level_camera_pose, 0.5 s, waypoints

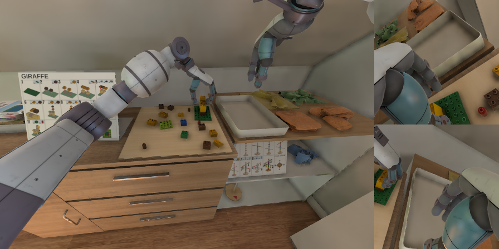R 230 123 423, 0 100 0, 21 0 98, 44, tips 21 26 154, 30 90 155, 5 90 154. L 76 282 593, 0 100 2, -100 0 -4, 45, tips 22 -25 153, 30 -91 155, 6 -91 155. Base. Camera 1254, 0 59 80, 100 0 0
R557531356500600500521500598044t500500500i500500500m500500500 L519570398500600502400500496045t500500500i500500500m500500500 B500500500

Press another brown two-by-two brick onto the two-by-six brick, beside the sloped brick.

L516583377499600500401499487045t500501500
